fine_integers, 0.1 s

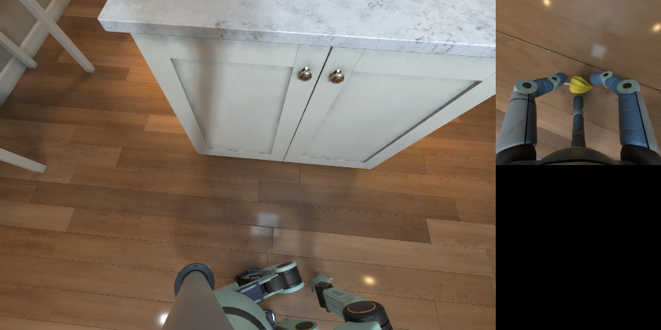R 357 -16 25, 24 -2 -97, -80 57 -21, 42, tips 0 -29 146, 25 15 147, -25 15 147. Base. Head 75 69. Camera 39 264 1230, 9 35 -93, 97 -26 0
35661,-1598,2467,-13568,25971,-1943,4239,0,-2919,14647,2536,1451,14658,-2525,1459,14664,0,0,0,13075,11998

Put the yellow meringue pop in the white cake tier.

35678,-1595,2485,-13563,25966,-1949,3298,0,-2419,14647,2136,1251,14658,-2125,1159,14664,3,0,0,13048,11990
